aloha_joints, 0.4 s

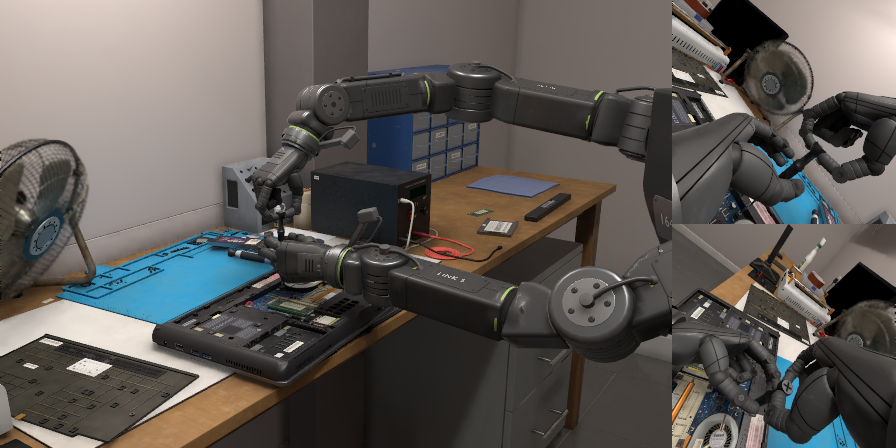R joints 102 44 -104 69 109 -49 -11, 666 -244 135, 2 4 -100, 85 53 4, 3, tips 18 28 88, 15 48 90, 5 38 53, -9 36 47, -18 35 43. L joints 54 -12 -57 48 -46 -9 174, 662 -235 110, 23 -97 0, -97 -23 0, 23, tips 13 -22 105, 20 -57 106, 5 -57 105, -8 -34 55, -18 -33 50. Torso joints 566. Camera 730 846 450, -14 -95 -28, -99 14 0
[0.951, -0.212, -0.993, 0.835, -0.797, -0.152, 3.028, 0.28, 0.013, -0.022, 0.105, 0.020, -0.057, 0.106, 0.005, -0.057, 0.105, -0.008, -0.034, 0.055, -0.018, -0.033, 0.050, 1.782, 0.765, -1.822, 1.202, 1.895, -0.858, -0.199, 0.03, 0.018, 0.028, 0.088, 0.015, 0.048, 0.090, 0.005, 0.038, 0.053, -0.009, 0.036, 0.047, -0.018, 0.035, 0.043, 0.566]

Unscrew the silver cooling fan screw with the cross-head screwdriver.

[0.955, -0.212, -0.996, 0.834, -0.793, -0.152, 3.029, 0.29, 0.013, -0.022, 0.105, 0.020, -0.057, 0.106, 0.005, -0.056, 0.105, -0.008, -0.035, 0.055, -0.018, -0.033, 0.050, 1.643, 0.557, -1.614, 0.674, 2.224, -1.292, -1.096, 0.00, 0.017, 0.041, 0.083, 0.018, 0.035, 0.084, 0.005, 0.038, 0.053, -0.009, 0.036, 0.047, -0.018, 0.034, 0.043, 0.564]
